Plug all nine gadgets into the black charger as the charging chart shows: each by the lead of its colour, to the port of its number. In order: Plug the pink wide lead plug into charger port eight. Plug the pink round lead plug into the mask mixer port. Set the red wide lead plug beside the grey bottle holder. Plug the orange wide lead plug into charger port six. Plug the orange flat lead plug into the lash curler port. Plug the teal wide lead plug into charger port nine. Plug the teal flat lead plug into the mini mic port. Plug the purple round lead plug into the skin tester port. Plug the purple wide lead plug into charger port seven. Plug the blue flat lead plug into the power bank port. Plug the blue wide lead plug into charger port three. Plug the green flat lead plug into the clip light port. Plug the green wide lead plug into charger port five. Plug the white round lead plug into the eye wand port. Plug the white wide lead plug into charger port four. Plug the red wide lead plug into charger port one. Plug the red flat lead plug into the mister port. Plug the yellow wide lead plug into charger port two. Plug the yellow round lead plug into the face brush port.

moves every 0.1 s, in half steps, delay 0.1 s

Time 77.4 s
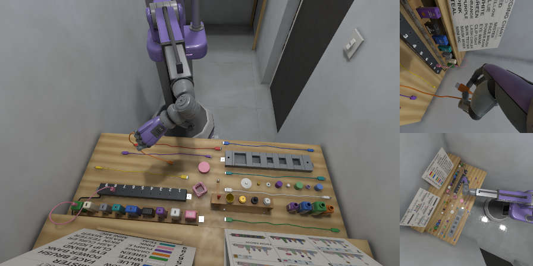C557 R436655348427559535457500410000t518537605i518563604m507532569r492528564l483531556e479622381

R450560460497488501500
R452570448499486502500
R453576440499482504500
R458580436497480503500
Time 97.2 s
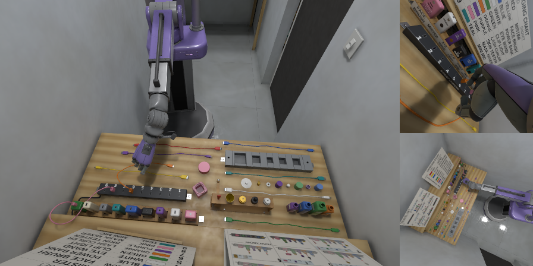C557 R432697341465594498483492402011t518526604i517569605m506536586r491532578l481533570e452648393

R511492561497502438500
R511496569497502440500
R515498581497502446500
R520500587497502457500
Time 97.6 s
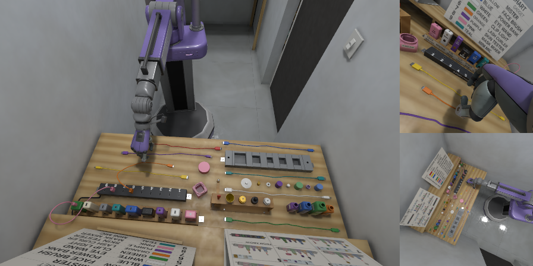C557 R436696353503600496480497402011t518526604i517569605m506536586r491532578l481533570e439643407

R517504575498502474500
R514506553
R508504528
R501502511
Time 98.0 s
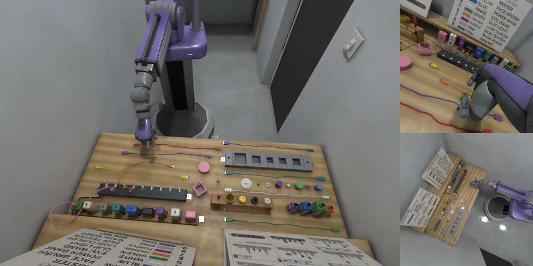C557 R441697369523597494478499402011t518526604i517569605m506536586r491532578l481533570e435644423

hold
hold
R500498500
B508505500
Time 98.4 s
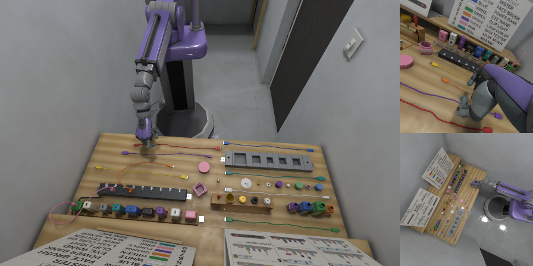C557 R440697369524597495478500402011t518526604i517569605m506536586r491532578l481533570e435644424

B521512500
B533519500
B539522500
B537521500
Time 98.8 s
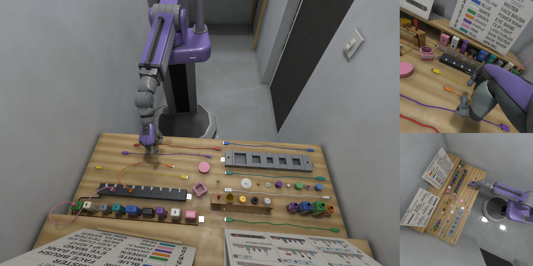C557 R447697359524597495478500402011t518526604i517569605m506536586r491532578l481533570e440644416

B527516500
B514508499
hold
hold
